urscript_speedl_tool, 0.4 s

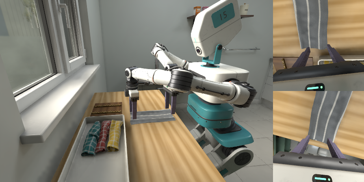R 207 434 835, 1 100 -5, -22 5 97, 76. L -28 434 789, -1 100 4, 22 5 -97, 74. Base. Camera 485, -1 34 94, 100 1 0

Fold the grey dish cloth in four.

speedl(in_tool([0.006, 0.046, -0.048, 0.26, 0.07, -0.59]), a=5) # right
rq_move(127) # right
speedl(in_tool([0.012, 0.048, -0.047, 0.14, 0.03, -0.59]), a=5) # left
rq_move(132) # left
set_base([0.000, 0.000, 0.000])
